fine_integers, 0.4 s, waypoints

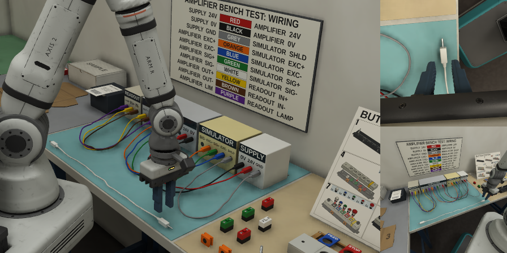R 221 -265 57, 0 0 -100, -89 46 0, 24. Base. Camera -719 -658 700, 86 31 -40, 35 -94 4
22107,-26481,5745,-16323,26830,27,2377,0,0,0

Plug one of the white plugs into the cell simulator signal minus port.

22132,-26523,1663,-16198,26904,14,2377,0,0,0
